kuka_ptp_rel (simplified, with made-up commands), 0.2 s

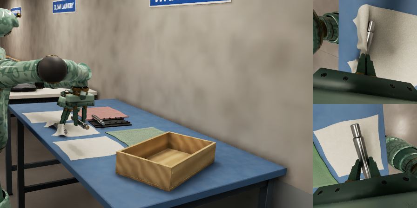R joints 130 68 -120 129 -114 97 -63, 397 -300 119, 0 0 -100, -100 -1 0, 23. L joints 82 11 -80 87 135 -125 29, 422 5 42, -35 -1 -94, 94 -1 -35, 2. Torso joints 259. Base. Camera -99 -1630 496, 54 82 -20, 84 -54 6

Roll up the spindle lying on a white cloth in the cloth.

R: GRIP(13.3)
L: PTP_REL {A1 0.54, A2 -1.90, A3 -0.63, A4 -7.22, A5 5.74, A6 -2.22, A7 -3.09}
L: GRIP(2.1)
